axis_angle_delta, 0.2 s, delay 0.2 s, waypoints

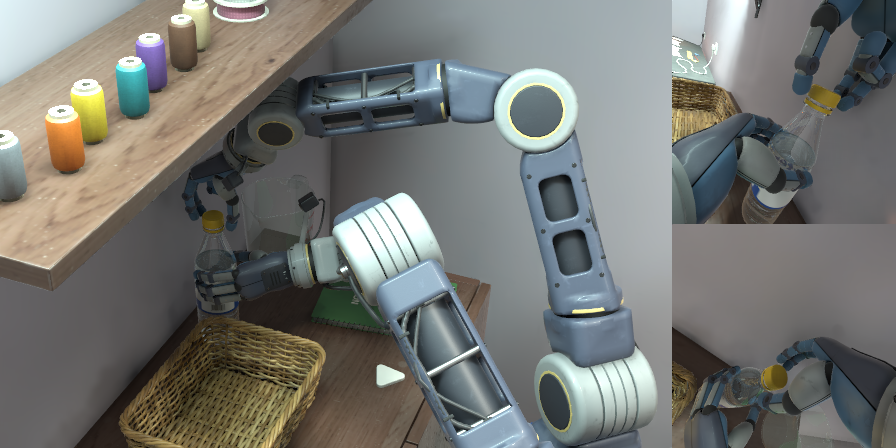R 758 -178 1016, -1 0 -100, 98 -19 -1, 44, tips 13 11 104, 20 68 105, 5 67 105, -8 34 55. L 758 -179 928, 93 -22 -28, -22 -97 1, 53, tips 13 -7 104, 18 -72 105, 4 -73 105, -10 -73 102. Camera 176 841 1755, 31 -78 -54, -93 -37 2

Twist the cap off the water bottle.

right position: 0.1 -0.1 0.2; rotation: 0.00 -0.01 -1.00 40.9; gripper: 4.5; thumb: 0.0 0.0 0.0; index: 0.0 0.1 0.1; middle: 0.0 0.0 0.0; ring: 0.0 0.0 0.0
left position: 0.0 0.0 -0.3; rotation: 0.49 0.53 -0.70 0.7; gripper: 3.9; thumb: 0.2 -4.0 -1.1; index: -0.1 2.4 -0.4; middle: 0.0 1.2 -0.2; ring: 0.1 0.6 -0.1
